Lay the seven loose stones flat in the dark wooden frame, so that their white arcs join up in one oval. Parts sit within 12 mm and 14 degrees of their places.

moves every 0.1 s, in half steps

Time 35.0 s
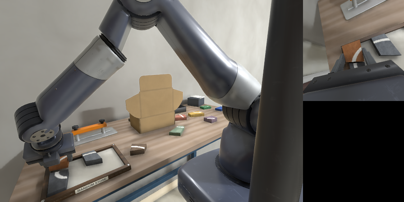C512 R418570352468579553587503548055e497465328

R502508501
R502508501
R502506501
R502506501
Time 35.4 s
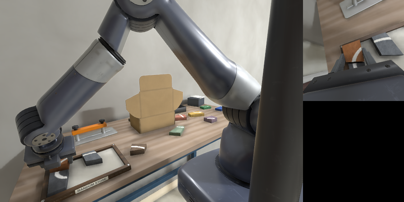C512 R418572353468579553587503548055e496466328

R502508501
R503508499
R503506499
R502504501
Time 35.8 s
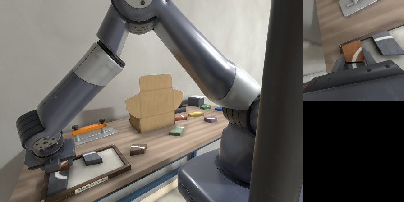C512 R418575353468579553587503548055e495467328

R502504501
hold
hold
R502498501500500500500
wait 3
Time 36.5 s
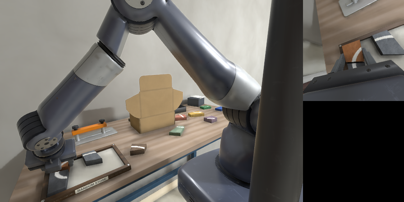C512 R418575353467579553587504548055e495467328

hold
hold
R502498501500500500510
R502498501500500500504
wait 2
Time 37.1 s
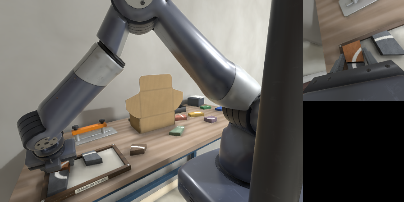C512 R418575353468579553587504548059e495467328

R502496501
R502488501
R504470501
R509450504500498500500
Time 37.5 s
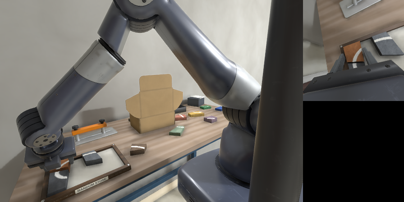C512 R418572353467579553587504548059e497466328

R529440513500492500500
R558442527499484497500
R581452540499478497540
R592466544499476497540
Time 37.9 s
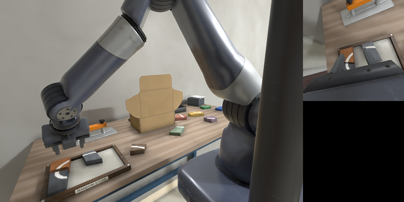C512 R429560358463579549582503558064e510453333

R596478546499476497540
R596482546499476497537
R596486546499476497500
R596488546500476496500
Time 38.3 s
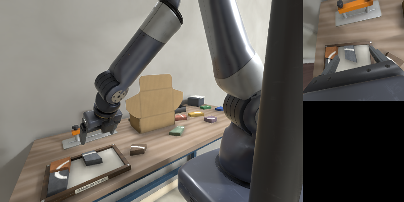C512 R450556368456580540569502572100e529443339

R592490544500478496500
R587490540499480497500
R573494533499482497500
R554496525501486498500
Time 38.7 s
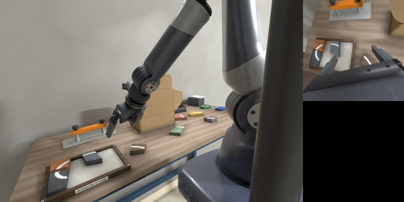C512 R466554376452581533558501581110e544438342

R540498520501490498500
R531500514499494497500
R524500509499494497500
R521498508501494498500
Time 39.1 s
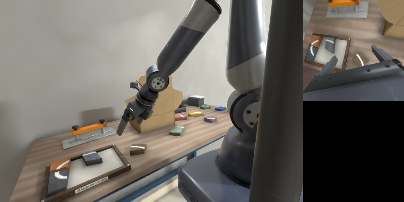C512 R475554380450582529552501586110e549438342

R520498510
R518498509500496500500
R514500508500496500500
R514500508500496500500
